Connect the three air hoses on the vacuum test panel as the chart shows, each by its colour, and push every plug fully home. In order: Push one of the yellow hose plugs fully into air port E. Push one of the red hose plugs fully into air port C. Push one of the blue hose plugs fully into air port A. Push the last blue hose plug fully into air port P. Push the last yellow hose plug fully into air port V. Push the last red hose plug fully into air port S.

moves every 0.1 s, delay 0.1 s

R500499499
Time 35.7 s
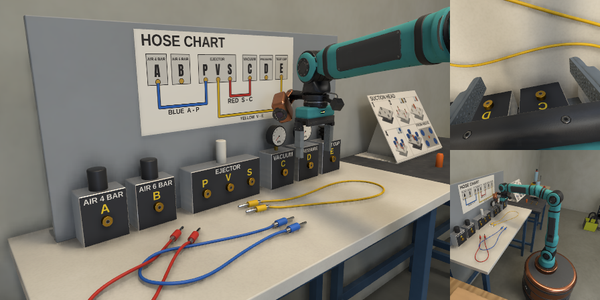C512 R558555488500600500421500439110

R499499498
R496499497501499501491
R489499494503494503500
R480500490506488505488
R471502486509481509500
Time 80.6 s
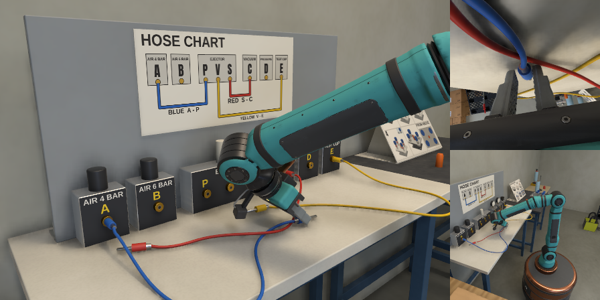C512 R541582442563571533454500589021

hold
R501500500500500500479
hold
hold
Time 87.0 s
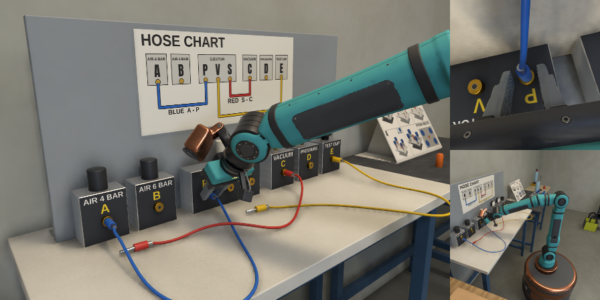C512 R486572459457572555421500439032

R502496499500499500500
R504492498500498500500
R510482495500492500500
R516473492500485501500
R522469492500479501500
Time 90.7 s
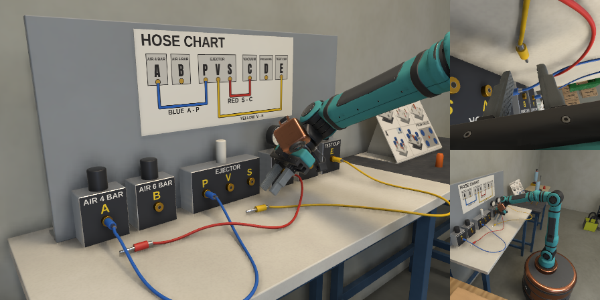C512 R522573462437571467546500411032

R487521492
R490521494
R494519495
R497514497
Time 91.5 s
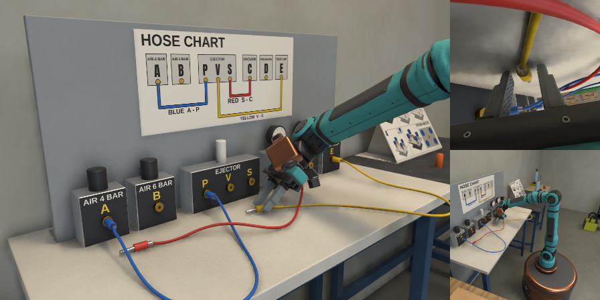C512 R518583460438571467547500412032

R500499499501500500494
hold
hold
hold
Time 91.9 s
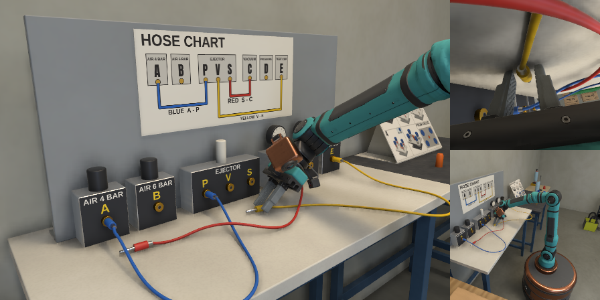C512 R518583460438571467547500412026

R501499499500500500474
hold
hold
hold
hold
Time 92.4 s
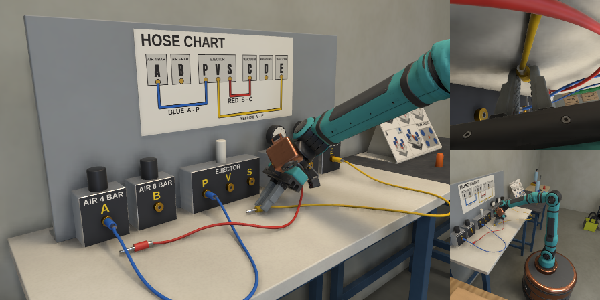C512 R518583460438571467547500412014

hold
R500497500500501500500
R500493500500503500500
R500484499500509500500
R499475499500517501500
R498469498500526501500
R497467497500533500500
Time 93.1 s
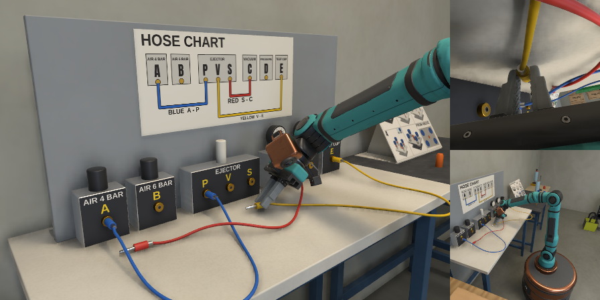C512 R518578460435571473538500407014

R495469496500537500500
R494473494501539500500
R492479493501540501500
R490486492501540501500
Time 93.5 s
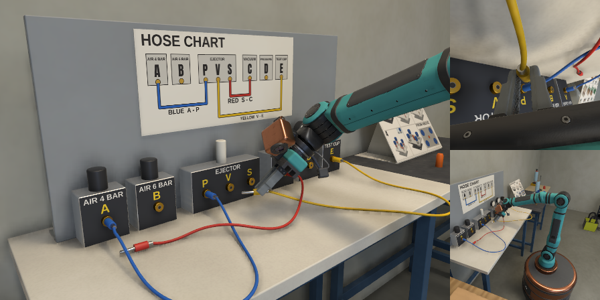C512 R516569459430571499501499400014

R489493493501539501500
R489500494501538500500
R489504496501534500500
R490507498501531501500
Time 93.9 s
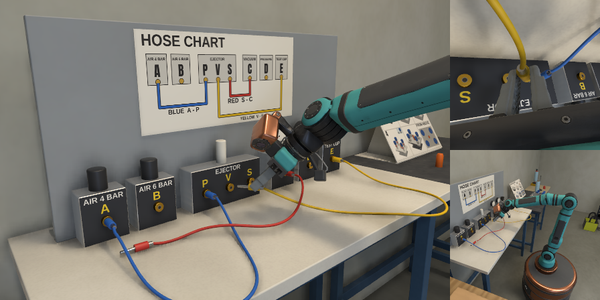C512 R513568457436571527460500408014

R491508499501527501500
R491509501501525501500
R491509502501524501500
R491509504500523501500
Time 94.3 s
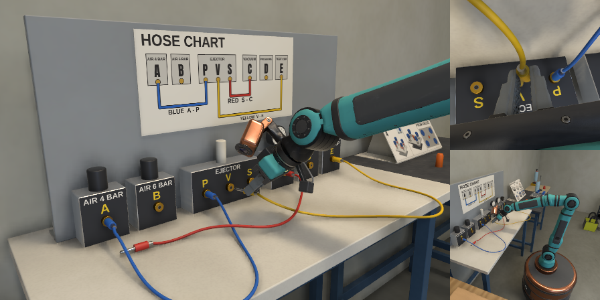C512 R510571457446571545436500424014

R493507505501519501500
R495505504501513500500
R498502503501508500500
hold
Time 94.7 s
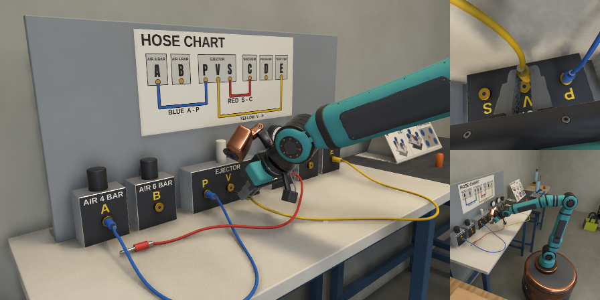C512 R507573459456571555422500437014

hold
hold
hold
hold
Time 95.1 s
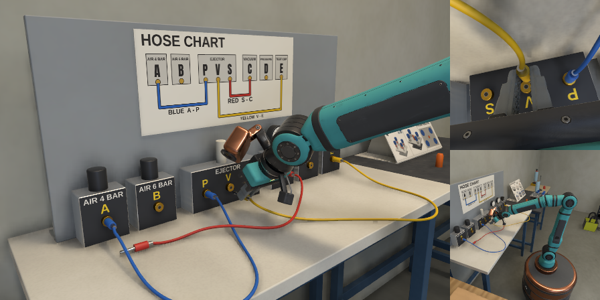C512 R507574459457570556421500439014

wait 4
R502498502499500500500
R503496504
R503495507
R502495509499500499500
R499496510
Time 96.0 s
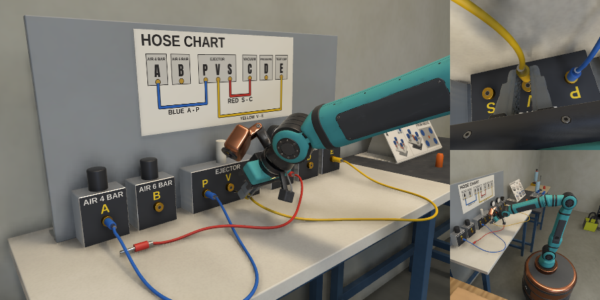C512 R508573461457571556421500439014

R496497511
R494497512
R492498512
R491499513
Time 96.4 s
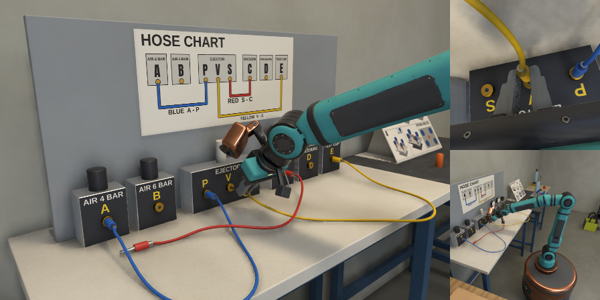C512 R506572464458572555421500439014

R489499514
R489499515
R489499515
R489499514
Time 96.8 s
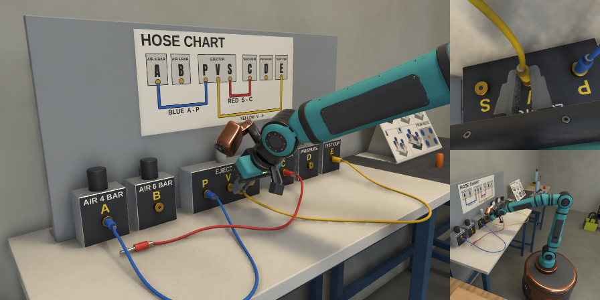C512 R503572468458572555421500439014

R490499514
R490499513
R492499511
R494499509
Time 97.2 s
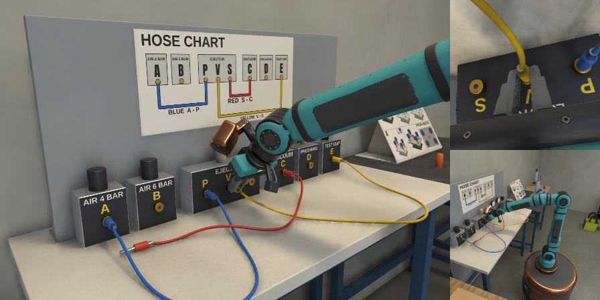C512 R501572470459573555421500439015

R494499508
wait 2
R497499504
R500499501
hold
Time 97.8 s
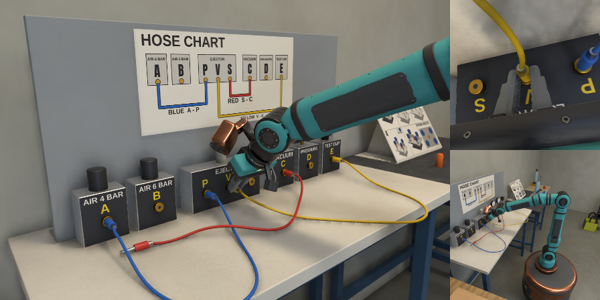C512 R501572470459573554421500439014

R500499501502499502518
hold
hold
hold
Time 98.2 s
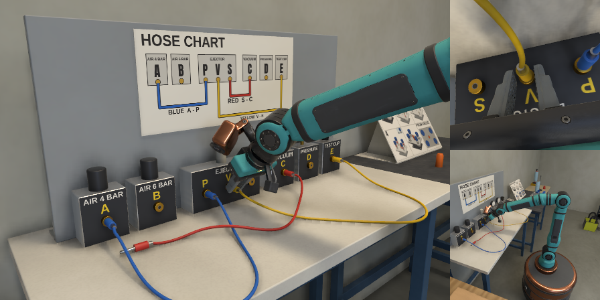C512 R501572471458572555421500439032

hold
hold
hold
hold
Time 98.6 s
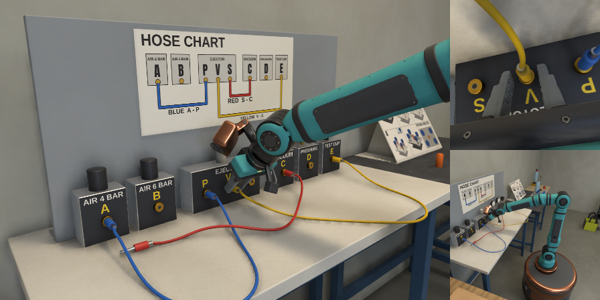C512 R501572471457572555421500439032

R502497497
R504494493500499500500
R509487481500495500500
R513478468500489500500
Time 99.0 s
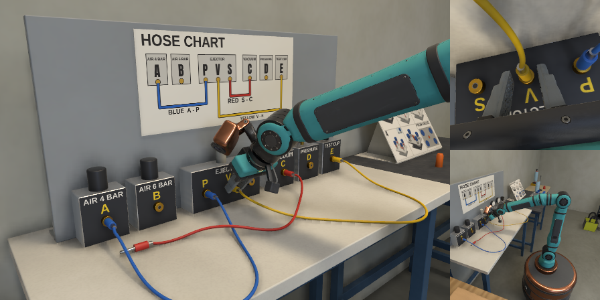C512 R502571469457572555422500438032

R512472455500481500500
R508468447500473500500
R495470442500467501500
R483473440500463501500
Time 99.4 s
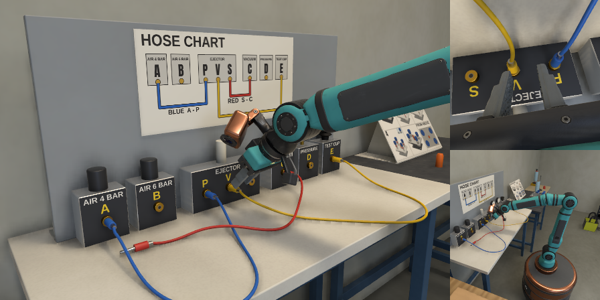C512 R505563455446572544438501421032

R468478441500460501500
R456484444499459501500
R446490448499458501500
R440496452499458501500
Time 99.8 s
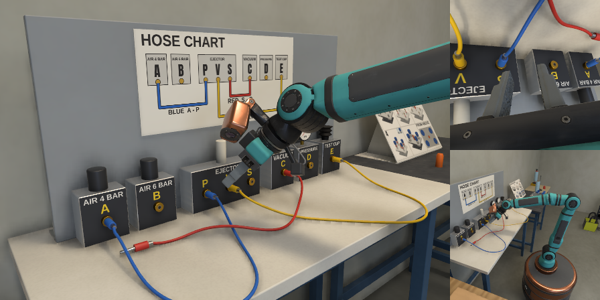C512 R494558438433572518475501403032

R437503457499458501500
R435509461499458501500
R437516466499458501500
R440522469499459501500
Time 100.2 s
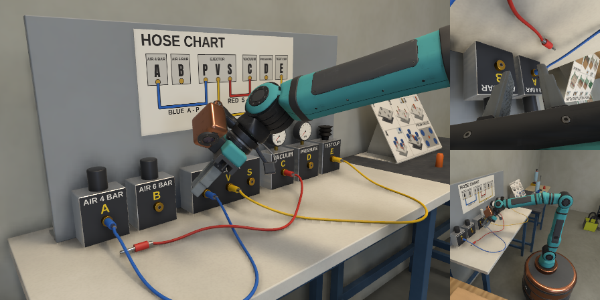C512 R475560425431572488518501402032

R448527474499462501500
R457530479499466501500
R470526485499475501500
R482519491499484501500
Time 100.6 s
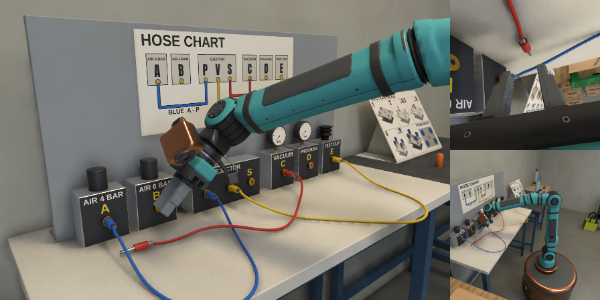C512 R459569418441571462554501416032

R492510495
hold
R500501499
hold
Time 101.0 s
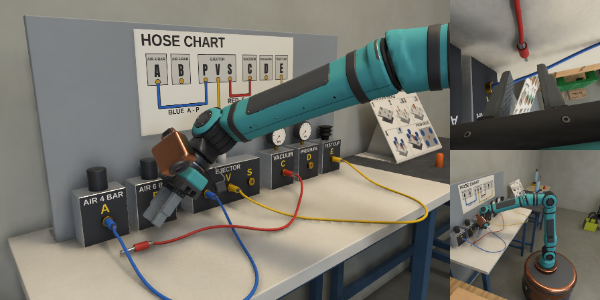C512 R458571417442571459558500419032

hold
hold
R499501498
R497504497
R492512493500502500500
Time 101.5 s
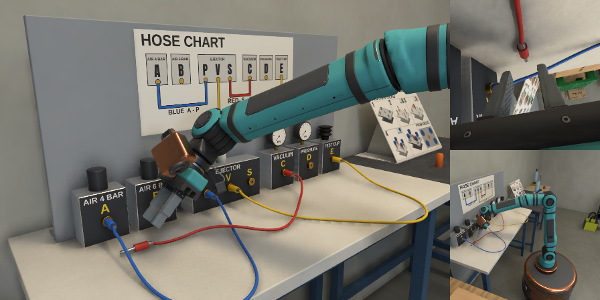C512 R458572417442571459558500419032

R488520490500503500500
R488526490
R490527492500502500500
R495521495
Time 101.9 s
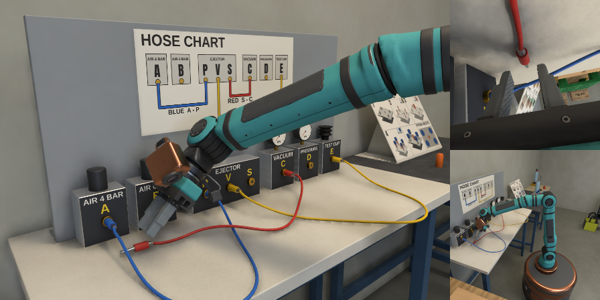C512 R454578414442571461556500417032

R498513497
hold
hold
hold
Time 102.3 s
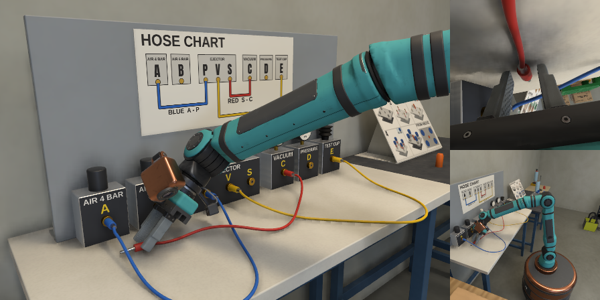C512 R453582413441571461556500417032

R501499499500500500494
hold
hold
hold
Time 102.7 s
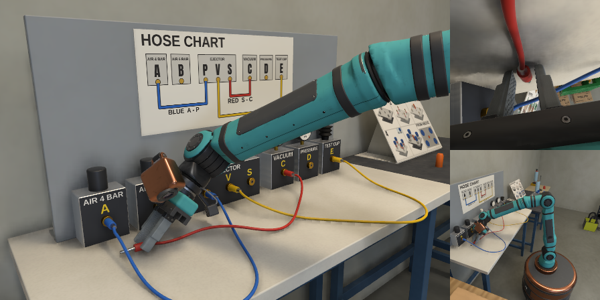C512 R453583413441571461556500417026

R501499500500500500474
hold
hold
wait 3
R503496501500501500500
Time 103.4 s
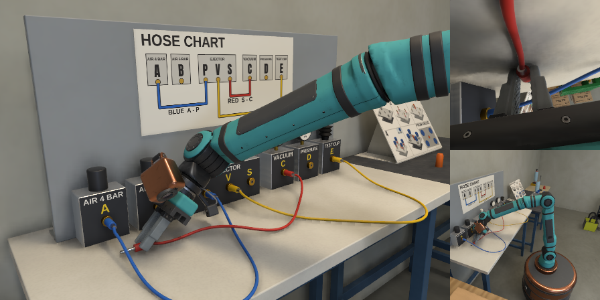C512 R453583413441571461556500417015

R506491503500502500500
R514478509500506500500
R525465515500511501500
R538455524500519501500
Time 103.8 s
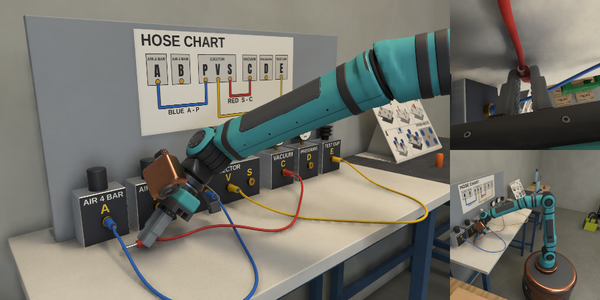C512 R456578415440571464552500414015

R549452531500527501500
R559455537500533500500
R565461541501536500500
R570471545501537500500
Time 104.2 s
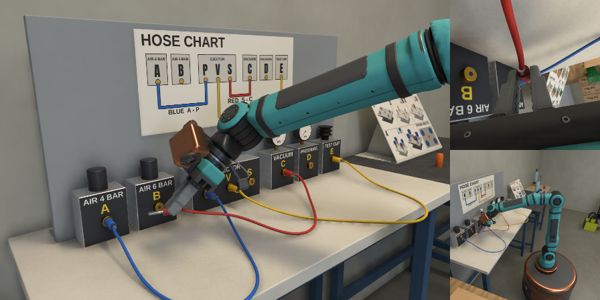C512 R472565426431570483524499403015

R572478548501538500500
R574487550501539500500
R575494551501539499500
R575501553501540499500
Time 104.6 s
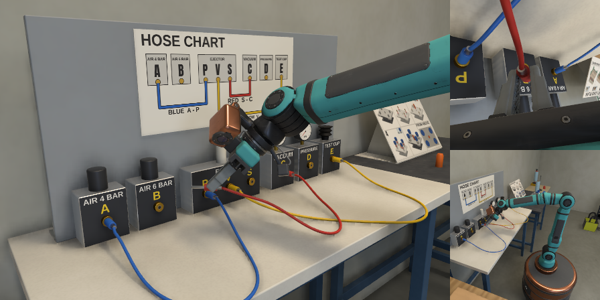C512 R493560441430570511484499401015

R573508555501541499500
R568517556501542500500
R561525556501542500500
R547530551501539500500
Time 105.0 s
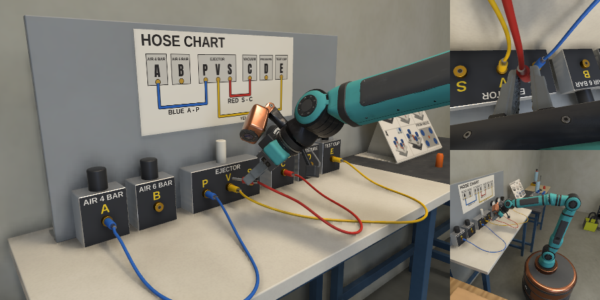C512 R514564457441571539445499417015

R532532544501534500500
R518526532501524500500
R509518520501515500500
R503509510
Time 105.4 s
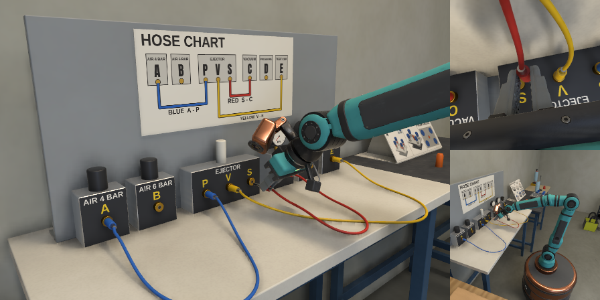C512 R522572469455570555423499437015

R501504504
hold
hold
hold
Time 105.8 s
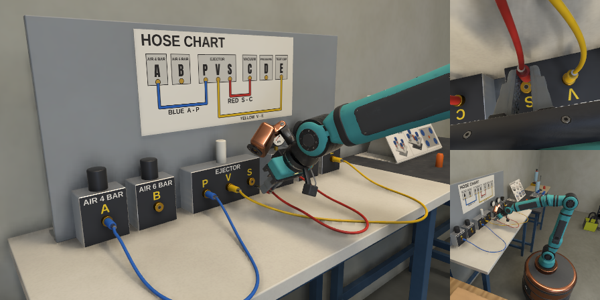C512 R522574470456570556421500439015

R501498502500500499500
R502497505499500499500
R502496508
R502495510498500499500
R499496510
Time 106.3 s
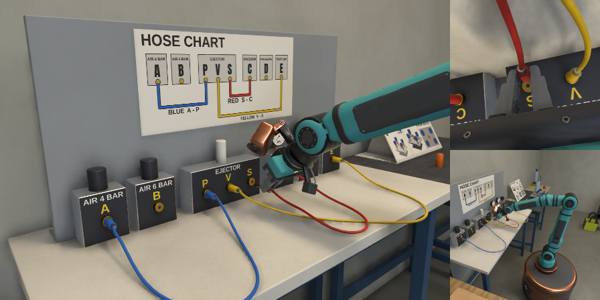C512 R523573472457571555421500439015

R496497510
R493498511
R491498512
R491498513
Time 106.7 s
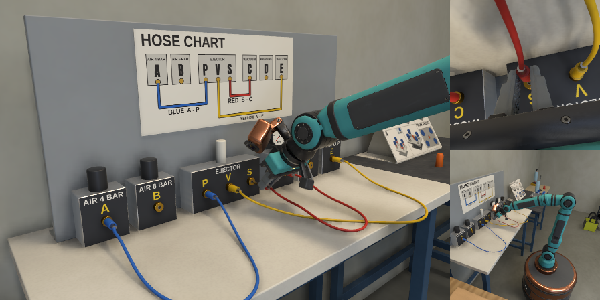C512 R521572476457572555421500439015

R490499514
R489500515
R489499515
R489499514
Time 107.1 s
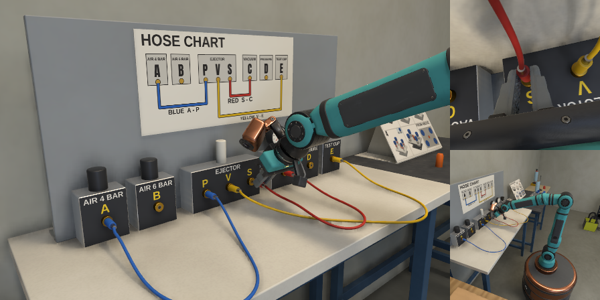C512 R518572480457572554421500438015

R490499514
R490500514
R492499512
hold
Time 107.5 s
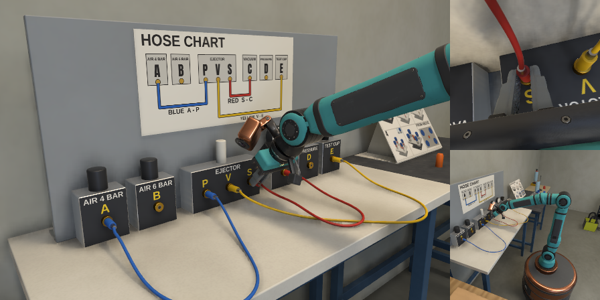C512 R516572482458573553421500439015

hold
hold
R497499505
R499499502
R500499501
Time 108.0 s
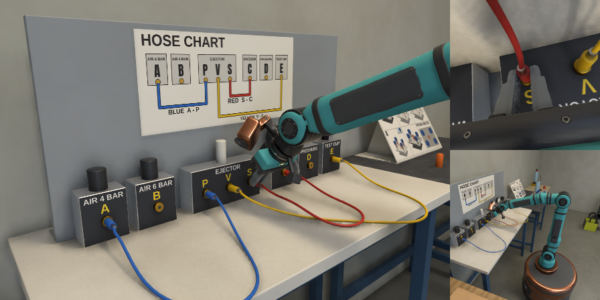C512 R516572482458574553421500439015

R500499502502500501517
hold
hold
hold
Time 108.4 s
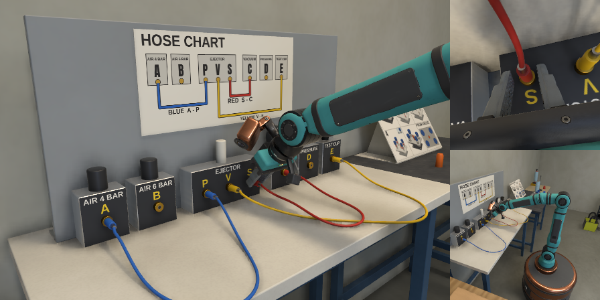C512 R516573483458573554421500439032

R502497497
R502496497
R503492495
R509481487
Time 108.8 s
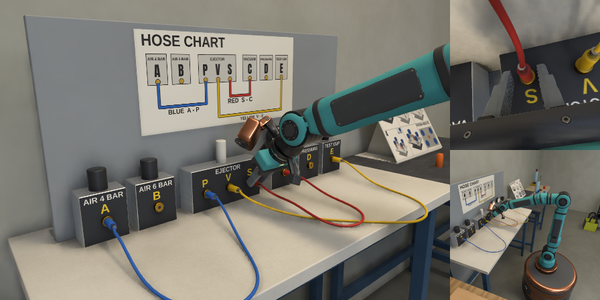C512 R517572482458573554421500439032

R517469478
R526457466
R533450457
R536448453
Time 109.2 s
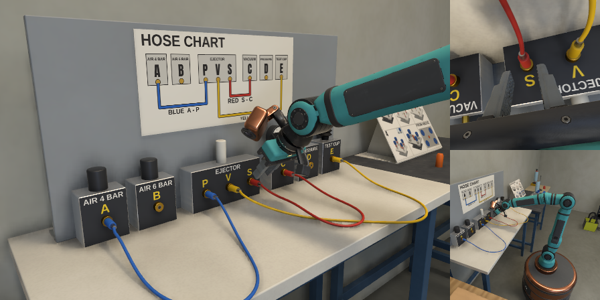C512 R523561474458572554421500439032

R535451454
R527462464
R518475476
R510487487
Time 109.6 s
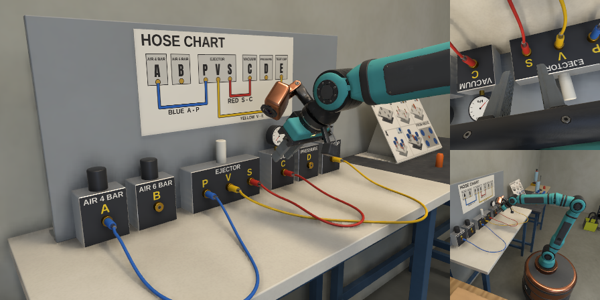C512 R532549462458572555421500439032

hold
hold
hold
hold
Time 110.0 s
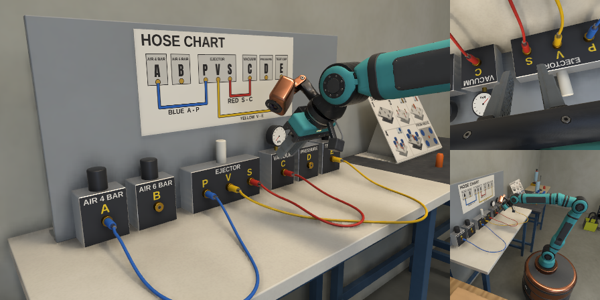C512 R533548460458573554421500439032

hold
hold
hold
hold
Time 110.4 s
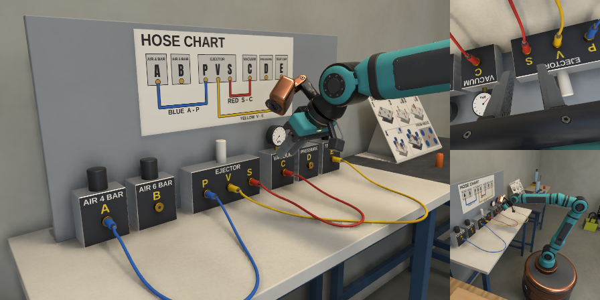C512 R533547460458573554421500439032

hold
hold
hold
hold
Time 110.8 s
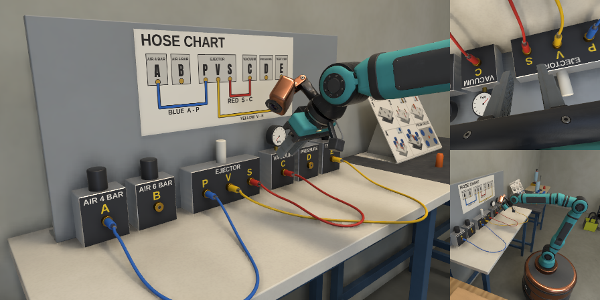C512 R533547460458573554421500439032

done
